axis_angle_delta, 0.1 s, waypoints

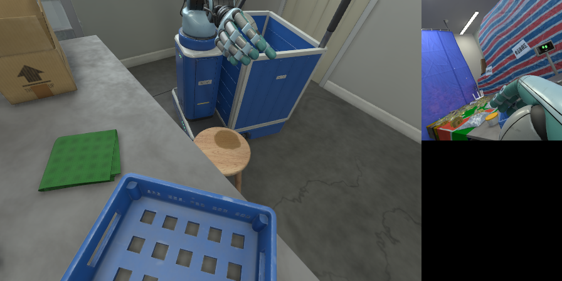R 306 603 874, -38 87 -32, 77 49 41, 102, tips 18 -4 148, 25 115 150, 5 116 149, -15 117 145, -33 117 125. Camera 602 967 1068, -30 -57 -76, -93 36 10

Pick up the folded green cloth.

position: 4.6 0.8 -0.5; rotation: -0.65 0.02 -0.76 7.6; gripper: 8.4; thumb: 0.0 1.0 0.0; index: 0.0 -1.0 0.0; middle: 0.0 -1.1 0.0; ring: 0.0 -1.1 0.0; little: 0.1 -0.6 0.3
